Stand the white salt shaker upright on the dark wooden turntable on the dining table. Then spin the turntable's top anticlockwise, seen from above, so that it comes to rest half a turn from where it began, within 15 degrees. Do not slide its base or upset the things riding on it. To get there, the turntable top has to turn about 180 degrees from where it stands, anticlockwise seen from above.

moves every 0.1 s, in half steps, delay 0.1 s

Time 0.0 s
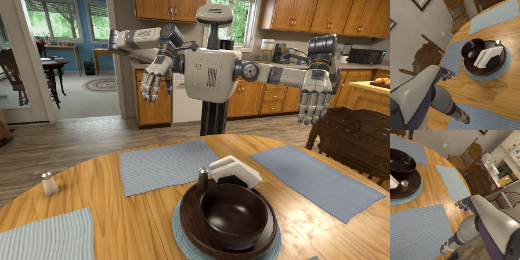C526 R472553427500600500461500408096t515488623i521606624m504606625r487607622l472604602e413515499 L589554399500600500539500592096t515512623i521394624m504394625r487393622l472396602e651543473

hold
B501499503
B505495512
B510489525
B515483537
B519478547
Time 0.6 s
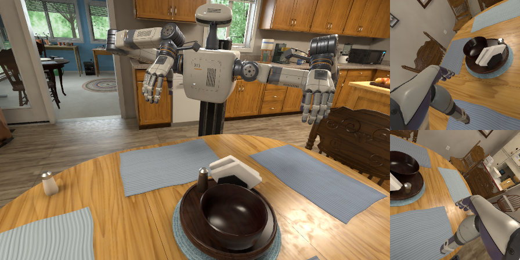C526 R474553423500600500465500406096t515488623i521606624m504606625r487607622l472604602e413515493 L593554400500600500535500594096t515512623i521394624m504394625r487393622l472396602e651543476

B522473557
B523469565
B524465571
B524461575
B522458576
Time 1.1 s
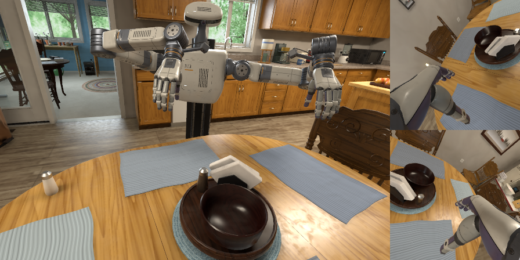C526 R485553408500600500488500401096t515488623i521606624m504606625r487607622l472604602e409515463 L606554413500600500512500599096t515512623i521394624m504394625r487393622l472396602e646543499

B520457577
B517458574
B514460570
B510462566
B507466559
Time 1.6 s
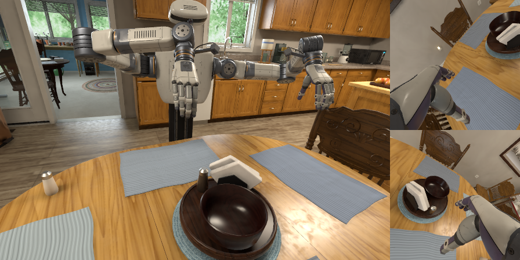C526 R500553398500600500516500401096t515488623i521606624m504606625r487607622l472604602e412515430 L614554436500600500484500599096t515512623i521394624m504394625r487393622l472396602e629543530

B505472548
B502478537
B501485526
B501493514
hold
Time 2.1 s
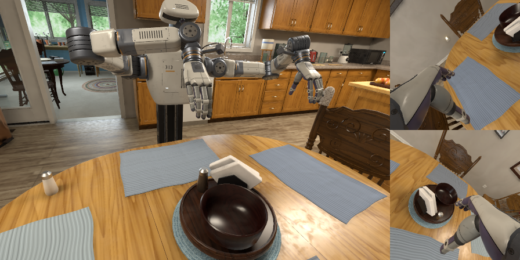C526 R507553398500600500531500405096t515488623i521606624m504606625r487607622l472604602e417515414 L615554453500600500469500595096t515512623i521394624m504394625r487393622l472396602e614543549

hold
hold
hold
hold
hold
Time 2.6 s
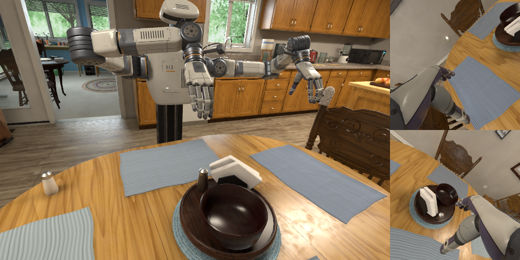C526 R508553398500600500531500405096t515488623i521606624m504606625r487607622l472604602e417515414 L615554453500600500469500595096t515512623i521394624m504394625r487393622l472396602e613543550

Ri501500500r500492501l500499501
Ri502500500m501500500r500462496l502480507
Rm502500500r502437471l505448498
Ri502500500m502500500r502445450l507437472
Rr502472451l505457452
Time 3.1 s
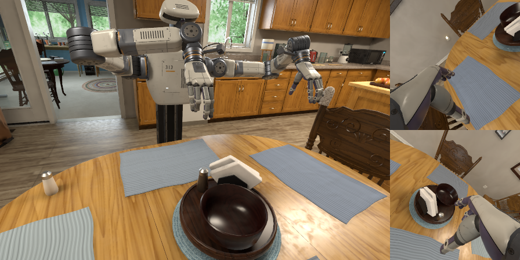C526 R508553398500600500531500405096t515488623i523605624m505606625r488554607l475567608e417515414 L615554453500600500469500595096t515512623i521394624m504394625r487393622l472396602e613543550

Rr501495472l503484462
Rl500501482
Rr500501497l500501495
R494502498t500511501i500485501m500488500r500500498l500501496
R482506497500502500500t500512501
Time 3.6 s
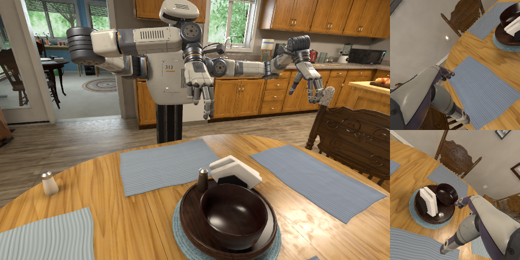C526 R508553398500600500531500405096t515488623i524605624m506606625r490541567l478539561e417515414 L615554453500600500469500595096t515512623i521394624m504394625r487393622l472396602e613543550

R462512496500506500500t500513501i500487500m500488500
R440520493500510500500t500512500i500490500m500488500
R417526488500516500500t500511500i500495500m500488500
R401530485500520500500t500505500i500495500m500495500
R393532486500524500500t500504500m500496500
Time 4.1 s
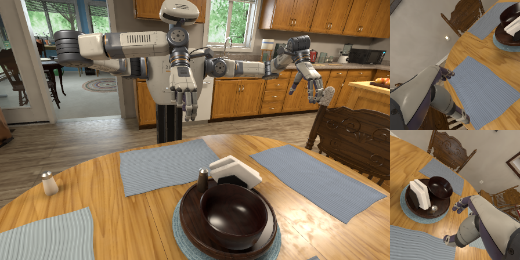C526 R494558396500600500523500403062t515508624i524585626m506585625r490540566l478539559e407517414 L615554453500600500469500595096t515512623i521394624m504394625r487393622l472396602e613543550

R389534486500528500500t500507500i500496500m500497500r500500499
R391536486502530500500t500502500i500499500m500498500r501500500
R393534484502532502500t500508500i500495500m500495499r500500499
R393534484500532502500t500498500i500501500m501500500r500500501
R391534486500532502500m500501500
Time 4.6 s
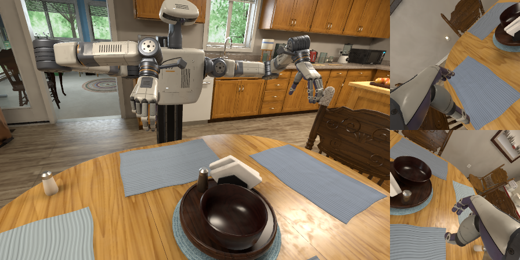C526 R467566392500600500498500400052t515514624i524581625m506581625r490540566l478539559e386524420 L615554453500600500469500595096t515512623i521394624m504394625r487393622l472396602e613543550

R389534486500532500500
R391534486500532500500m500501500e430518550
R393534486500532502500e436520549
R393534484500532502500e441524551
R391534484500532500500e443528555
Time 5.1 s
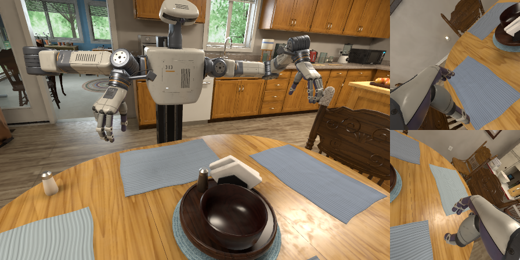C526 R439575388500600500470500405057t515511624i524583625m506583625r490540567l478539559e367530432 L615554453500600500469500595096t515512623i521394624m504394625r487393622l472396602e613543550

R391534484500532500500e447522557
R391534486500534500500
R391534486500534502500
R393534486500532502500
R393534486500530502500
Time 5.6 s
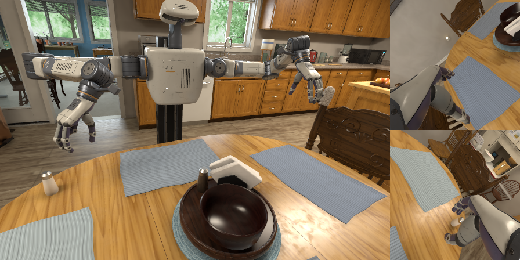C526 R412584384500600500444500417057t515511624i524583625m506583625r490540567l478539559e354536446 L615554453500600500469500595096t515512623i521394624m504394625r487393622l472396602e613543550

R395534485500530500500
R399536485500526500500
R415540488498522500500
R435542491498518502500
R458540494500512502500
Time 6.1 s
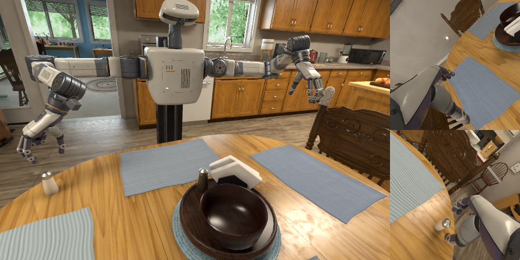C526 R387593380501600500427500432057t515511624i524583625m506583625r490540567l478539559e347540457 L615554453500600500469500595096t515512623i521394624m504394625r487393622l472396602e613543550

R478532497500508500500
R492522498
hold
hold
hold
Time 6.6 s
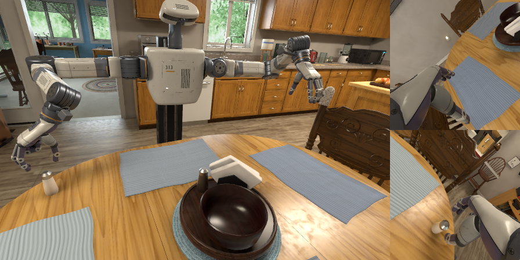C526 R383599380500600500423500436057t515511624i524583625m506583625r490540567l478539559e347541458 L615554453500600500469500595096t515512623i521394624m504394625r487393622l472396602e613543550

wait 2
R500512500t500505500i500495500m500495500
R500526500
R500546500t500505500i500495500m500495500
R500556500t500504500i500496500m500496500
R500550500i500498500m500498500r500500499
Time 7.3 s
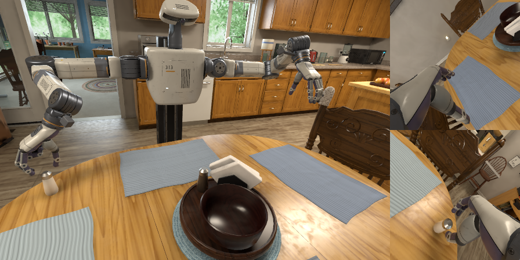C526 R383605380500600500424500436047t515516624i524578625m506578625r490540567l478539559e347542457 L615554453500600500469500595096t515512623i521394624m504394625r487393622l472396602e613543550

R502532500i500498500m500498500
R502516500t500504500i500497500m500498500
R500506500t500499500i500499500m500499500
R500500500500502500500t500501500
Rt500505500i500494500m500494500
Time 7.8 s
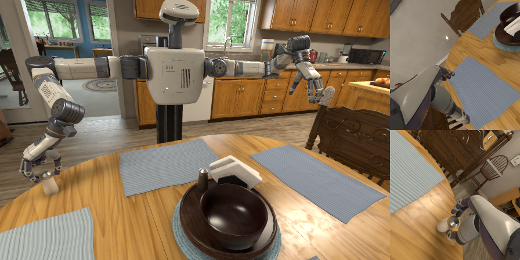C526 R383611380500600500423500436041t515518624i524575625m506575625r490540566l478539559e348543456 L615554453500600500469500595096t515512623i521394624m504394625r487393622l472396602e613543550

R500500500t500512500i500488500m500488500
Rt500509500i500491500m500492500
Rt500505499i500497499m500498499
Rt501509497i499497498m500497498r500500498l501500498
Rt501514496i499494498m500494497r500500497
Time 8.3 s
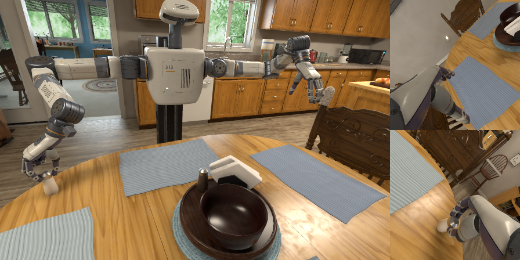C526 R383611380500600500423500436026t515526624i524567625m506567625r490540566l478539559e348543456 L615554453500600500469500595096t515512623i521394624m504394625r487393622l472396602e613543550

Rl501500497
Rr500500497
Ri499493498r500500497l501500498
Rl500500498
Rr500500497l500500498
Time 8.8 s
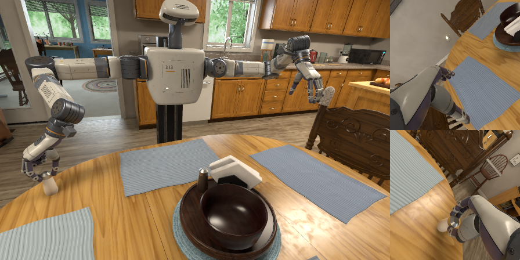C526 R383611380500600500423500436023t515528624i524566625m507567625r490540561l479539555e348543456 L615554453500600500469500595096t515512623i521394624m504394625r487393622l472396602e613543550

hold
R500492500i499494499r500501497l500501498
R502478500
R512460497
R530444496r500501498l500501498
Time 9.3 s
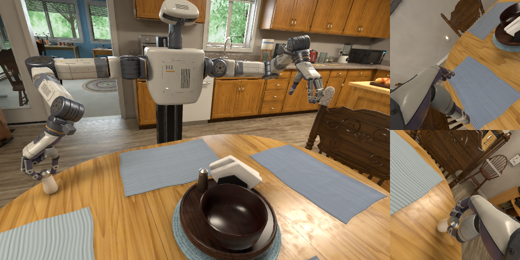C526 R384609380500600500423500436023t515528624i524566625m507567625r490541558l479540553e348542456 L615554453500600500469500595096t515512623i521394624m504394625r487393622l472396602e613543550

R556440493e516486465
R586452492e533482442 Le502504498
R608466488r499502499l500501500
R613480486
R615486486
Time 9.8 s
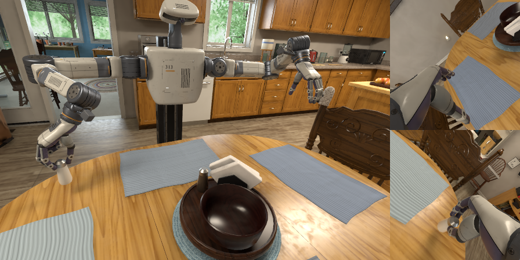C526 R402597378500600500423500436023t515528624i524566625m507567625r490542556l478542551e354539446 L615554453500600500469500595096t515512623i521394624m504394625r487393622l472396602e613543550

R616490488
R618490488e582490422
R618490488e588484427
R616490488e595486433
R614490488e595494441
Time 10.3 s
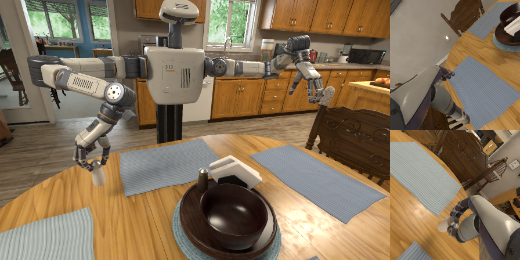C526 R432595375500600500423500436023t515528624i524566625m507567625r490543556l478542551e373537426 L615554453500600500469500595096t515512623i521394624m504394625r487393622l472396602e613543550

R616490488e601486447
R616490488e606472454
R615488486e614462462
R613488486e609466472
R614490488e613470480
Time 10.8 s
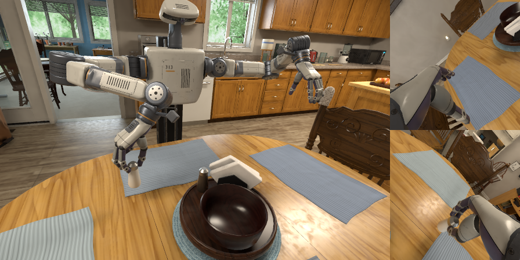C526 R461592372500600500423500436023t515528624i524566625m507567625r490543556l478542551e400532413 L615554453500600500469500595096t515512623i521394624m504394625r487393622l472396602e613543550

R616490488e616472488
R615490486
R615490484
R611498482
R607504478
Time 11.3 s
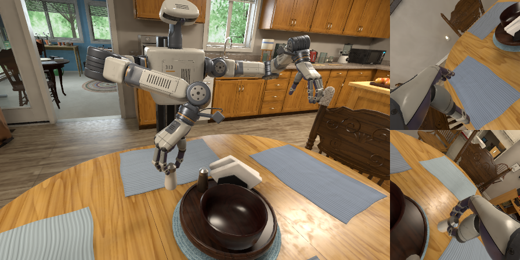C526 R490590368500600500423500436023t515528624i524566625m507567625r490543556l478542551e429527411 L615554453500600500469500595096t515512623i521394624m504394625r487393622l472396602e613543550

R591516477
R569530480
R543536484
R522532491
R508520496
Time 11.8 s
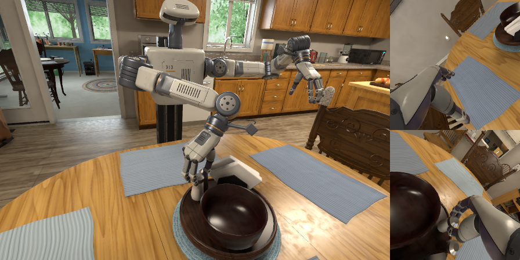C526 R508596364500600501423500436023t515528624i524566625m507567625r490543556l478542551e453533415 L615554453500600500469500595096t515512623i521394624m504394625r487393622l472396602e613543550

R502510500
hold
hold
hold
R500502500
R500506500
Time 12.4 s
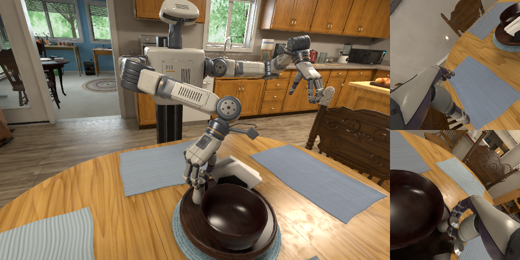C526 R509598364500600500423500436023t515528624i524566625m507567625r490543556l478542551e454535415 L615554453500600500469500595096t515512623i521394624m504394625r487393622l472396602e613543550

R500510500
R500508500
R500508500
R500498500
hold
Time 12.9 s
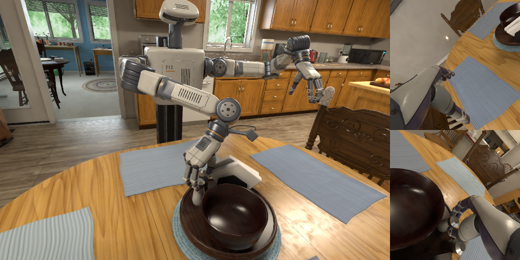C526 R509599364500600500423500436023t515528624i524566625m507567624r490543556l478542551e455536415 L615554453500600500469500595096t515512623i521394624m504394625r487393622l472396602e613543550

hold
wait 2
R500500500
Rt501506499i499497499m500497500
Rt500499500i500499500m500499500
Rt500498500i500502500m500502500
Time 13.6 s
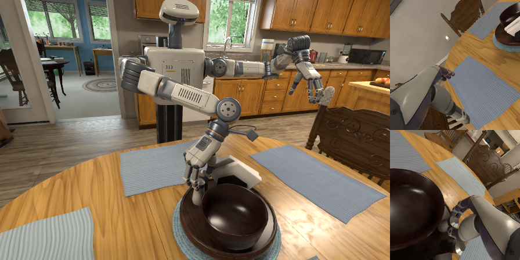C526 R509599363500600500423500436024t515528624i524566625m507567625r490543556l478542551e455536415 L615554453500600500469500595096t515512623i521394624m504394625r487393622l472396602e613543550

Rt500496500i500504500m500504500
Rt500497500i500505500m500505500
hold
Rt500498500i500503500r500499502l500500502
Rt500498500r500498506l501498505
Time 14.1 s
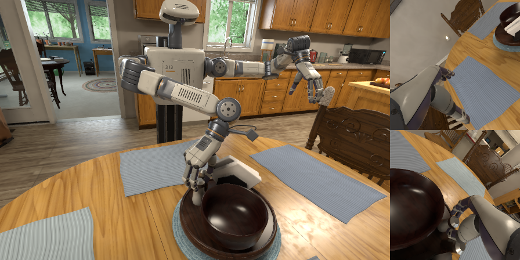C526 R509599363500600500423500436033t515523624i524571625m507572625r490543556l478542551e455536415 L615554453500600500469500595096t515512623i521394624m504394625r487393622l472396602e613543550

R500492500t500498500m500501500r500499504l501497505
R500478500i500501500r500499503l501498505
R500460500t500499500r500498504l500500503
R500446500l500500502
R500442500l500500502
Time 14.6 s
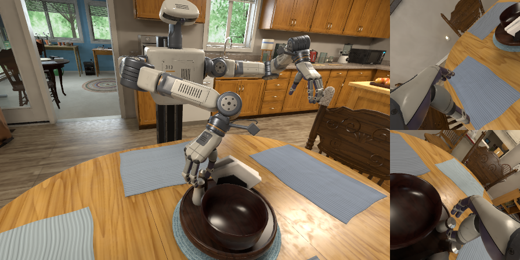C526 R509594363500600500423500436036t515521624i524573625m507573625r490540563l478540558e454534415 L615554453500600500469500595096t515512623i521394624m504394625r487393622l472396602e613543550

R500446500r500500502
R500464500
R500482500r500501501
R500496500r500501501
hold
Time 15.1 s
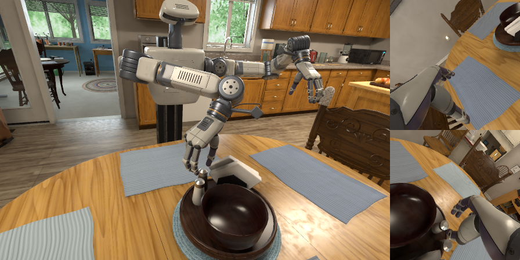C526 R509584364500600500423500436037t515521624i524573625m507573625r490540566l478539559e454528416 L615554453500600500469500595096t515512623i521394624m504394625r487393622l472396602e613543550

hold
Lt505497501i500497499m500499500
Lt534476501i501487494m500492499r500497499
Lt557446489i503478488m500478495r499488496l498496497
Lt554420469i505468477m500465486r497475488l494493495
Lt517411453i505474479m500468483r496472484l491487489
Lt486432460i503485486m501479486r497480486l490484486
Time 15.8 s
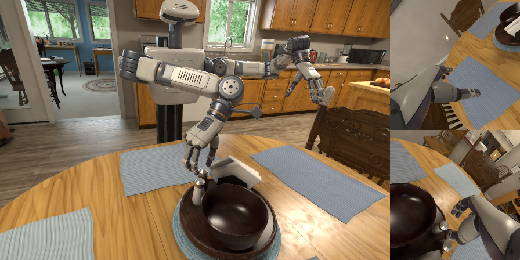C526 R509584363500600500423500436037t515521624i524573625m507573625r490540566l478539559e454528416 L615554453500600500469500595077t572465614i524374614m504372621r486381617l470394601e613543550

Li501494494m501489491r498489491l493488489
Lt487487492i500499499m500497497r499496496l497494494
Lt494501504i501503503m500520512r500508506l499499498
Lt493511513i502514512m500577516r503555519l502524514
Lt485518517i503521516m501605479r506595494l511566509
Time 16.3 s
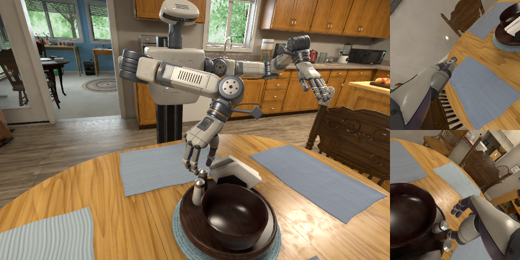C526 R509584364500600500423500436037t515521624i524573625m507573625r490540566l478539559e454528416 L615554453500600500469500595026t558399576i527360602m504355609r483361604l461380589e613543550

Lt478518514i502525515m501583444r506589454l517580476
Lr504550441l512556454
Lt489507503l508520459
Lt497503500i500503501m500499493l503501483
Lt498503500m500500498r500499494l501499495
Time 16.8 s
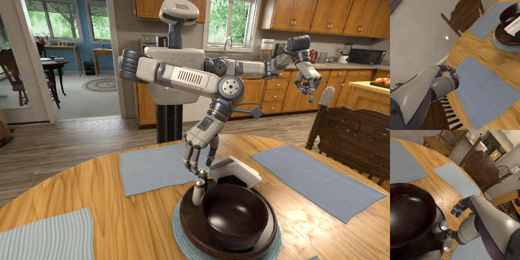C526 R509584364500600500423500436037t515521624i524573625m507573625r490540566l478539559e454528416 L615554453500600500469500595000t534419595i529389621m505460566r490463565l477463562e613543550

R494500502500498500500 L500506498t500502500l500499496
R482498507500496500500 L498518496m500500499
R463496512500494500500 L496540492t500501500
R441494519500490500500 L491564486
R421494526500484500500 L489584481
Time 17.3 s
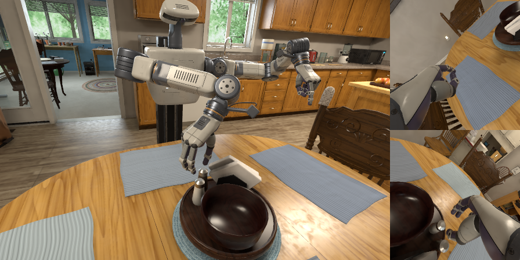C526 R506584365500600500425500434037t515521624i524573625m507573625r490540566l478539559e449527414 L615558453500600500469500595000t533422595i529390621m505460564r490463559l478462555e613546549

R406492533500478500500 L487600477
R396490537502474500500 L482606469
R394490540502472502500 L476600457
R392492540502472502500 L469584440500504500500e498546454
R394492540502472500500 L460564422500510500500e490582416
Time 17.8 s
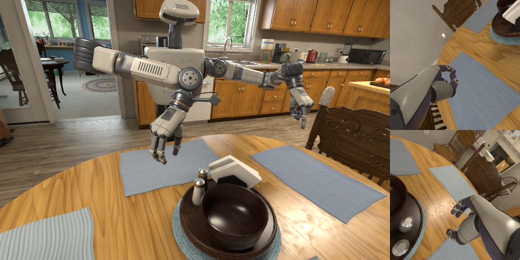C526 R480581374500600499441499420037t515521624i524573625m507573625r490540566l478539559e411520413 L610584444500600500469500595000t533422594i529390621m505460564r490463559l478462555e612561545

R394492538502472500500 L451542404500516500500
R394492538500472500500 L447526399500522498500
R392492538500472500500 L445516397498528498500
R392490540500470500500 L445514399498532500500
R394490540502470502500 L447514401500532500500
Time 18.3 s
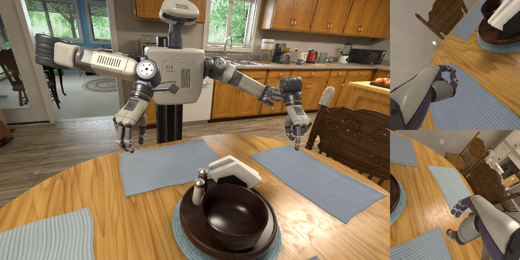C526 R455580382500600499460499408037t515521624i524573625m507573625r490540566l478539559e384521422 L600593422500600500484500599000t533422594i529390621m505460564r490463559l478462555e608576522

R394492538502472502500 L449514399500532500500
R396492535500474500500 L449514399498532498500
R400494535500474500500 L447514399498532500500
R410492533500476500500 L445514399498532500500
R425494528502480500500 L447514399498532500500
